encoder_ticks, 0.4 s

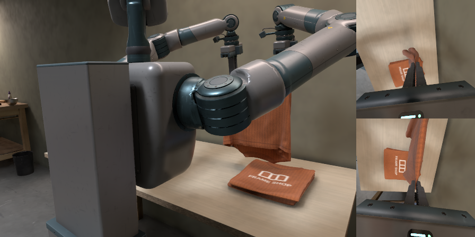R joints 113 28 -86 77 -81 102 -39, 701 -178 439, 18 0 -98, 98 0 18, 6. L joints 115 15 -90 70 102 -98 -34, 702 53 438, 18 0 -98, 98 -1 18, 4. Torso joints 708. Base. Camera -410 -515 503, 76 62 -19, 63 -77 -3
3339,2362,1065,2922,1129,3206,1601,6,3359,2214,1025,2848,3213,930,1664,4,708,0,0,2048

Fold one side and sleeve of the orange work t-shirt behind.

3339,2361,1064,2921,1129,3207,1601,5,3359,2215,1025,2846,3213,930,1663,1,708,-7,98,2048
